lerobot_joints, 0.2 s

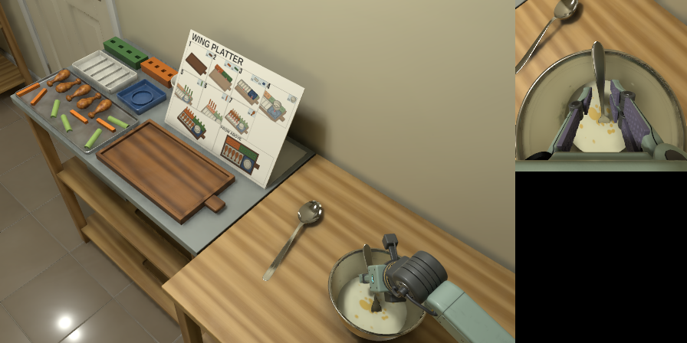R joints 40 98 -78 120 -92 70 36, 685 243 77, 31 40 -86, 74 -67 -5, 30. Torso joints 603. Base. Camera 94 56 1035, 50 45 -74, 67 -74 0
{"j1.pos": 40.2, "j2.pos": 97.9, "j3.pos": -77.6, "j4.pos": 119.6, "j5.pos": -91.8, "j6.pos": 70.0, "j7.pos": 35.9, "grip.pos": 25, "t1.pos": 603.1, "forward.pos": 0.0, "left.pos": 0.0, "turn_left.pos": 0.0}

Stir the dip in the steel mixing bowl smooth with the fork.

{"j1.pos": 40.1, "j2.pos": 98.1, "j3.pos": -77.6, "j4.pos": 119.8, "j5.pos": -92.0, "j6.pos": 70.1, "j7.pos": 36.4, "grip.pos": 0, "t1.pos": 603.1, "forward.pos": -0.1, "left.pos": 0.1, "turn_left.pos": 0.0}
